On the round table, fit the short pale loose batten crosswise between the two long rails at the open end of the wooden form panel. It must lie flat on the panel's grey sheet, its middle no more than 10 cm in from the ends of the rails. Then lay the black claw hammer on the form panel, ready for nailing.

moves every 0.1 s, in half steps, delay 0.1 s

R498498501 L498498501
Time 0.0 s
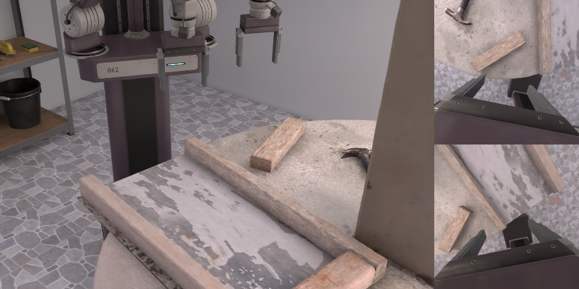C529 R478637579500600500405500469110e430549615 L533635626500600500405500469110e492535662

R486498493 L506508500500504500500
R466500481 L517524495500510500500
R445500466 L531540492500518500500
R427498454 L537552491500526500500
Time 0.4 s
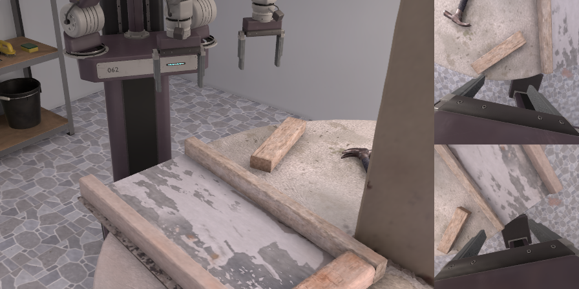C529 R474637577500600500405500469110e428548614 L536639626499600500404500474110e494535660

R416498448 L539556490499532498500
R408498445 L537558491499536498500
R406498444 L536558494499536498500
R407498443 L534558495499536498500
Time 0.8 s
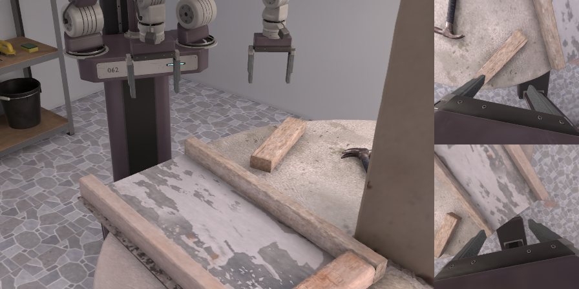C529 R457637565501600500405501469110e420546611 L544651623499600500400499497110e506540653

R408500445 L532560493499536498500
R407500443 L530564494499538498500
R407498443 L529568492499538498500
R407498443 L529574490499536498500
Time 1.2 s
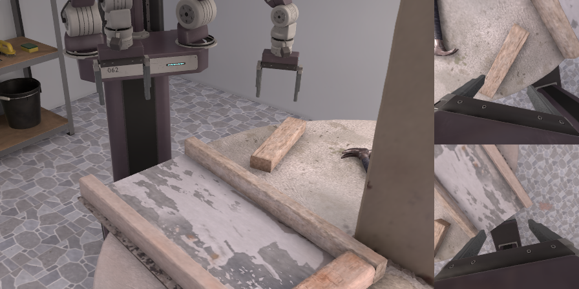C529 R436637552501600501405501469110e410546605 L552667622499600501404499527110e519549645

R411498446 L523580488498532496500
R414500449 L519584488498528496500
R428500456 L511574489499520498500
R445498466 L503556490
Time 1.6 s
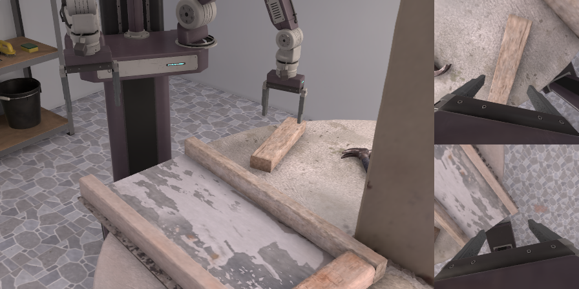C529 R421637542501600501405501469110e405547601 L556682619500600501410499544110e527558640

R466498481 L498532494499504498500
R484498493
hold
hold
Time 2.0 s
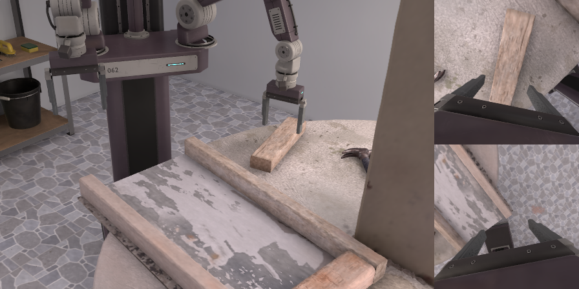C529 R415637538500600500405500469110e402549598 L556688618500600500412500547110e531564636

R499500503
hold
hold
hold
hold
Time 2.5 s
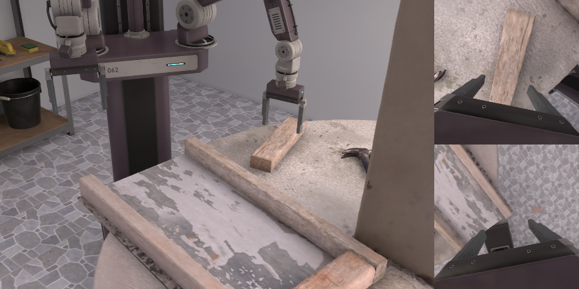C529 R415637538500600500405500469110e402549598 L556688618500600500412500547110e531564636

R497496503 L497496503
hold
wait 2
L498502501
L497518497
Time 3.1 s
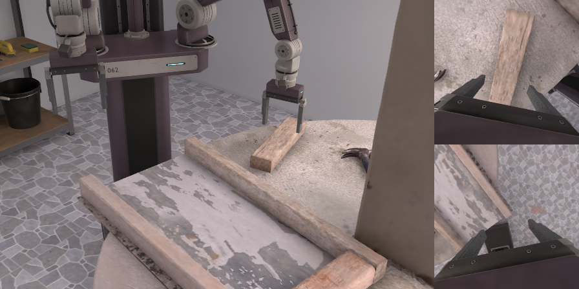C529 R415637539500600500405500469110e402549598 L556688618500600500412500547110e530564637

L496536491498500501487
L495552487
L495560487
L496552491
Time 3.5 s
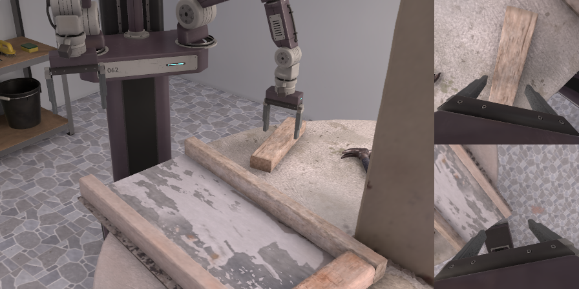C529 R415637539500600500405500469110e402549598 L555695617500600500412500547097e533570634

L496538495
L497520497
hold
hold
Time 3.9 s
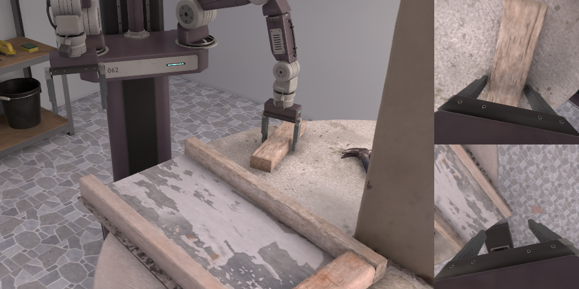C529 R415637538500600500405500469110e402549598 L555704615500600500412500547097e535577631

L498496501500500500460
L500498500500500500460
L501498502500500500460
L497498503500500500460
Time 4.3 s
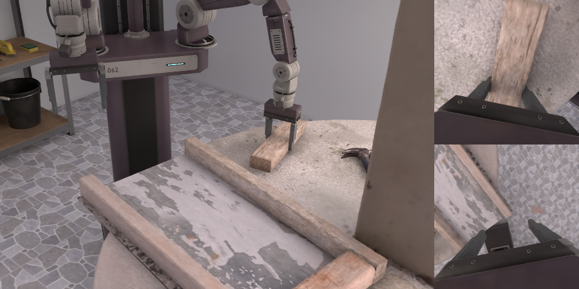C529 R415637539500600500405500469110e402549598 L555704615500600500412500547071e535577631

L497498503500500500490
L497498503500500500490
L497498503500500500490
hold
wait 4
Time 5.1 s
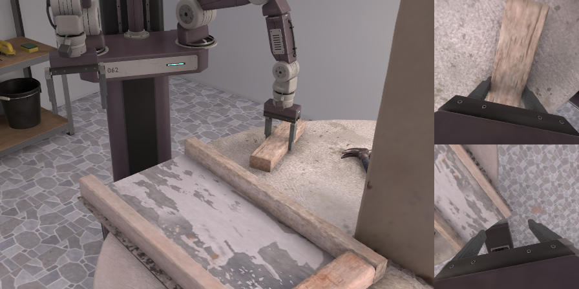C529 R415637539500600500405500469110e402549598 L555704615500600500412500547071e535577631

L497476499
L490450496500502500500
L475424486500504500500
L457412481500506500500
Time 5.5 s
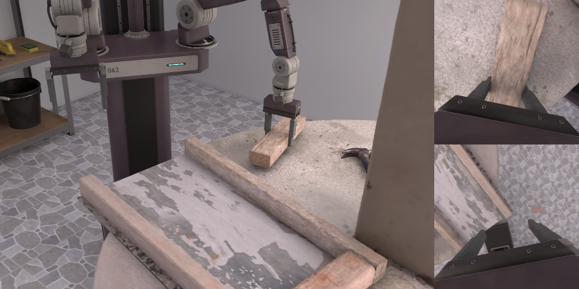C529 R415637538500600500405500469110e402549598 L554698614500600500412500548071e533573631

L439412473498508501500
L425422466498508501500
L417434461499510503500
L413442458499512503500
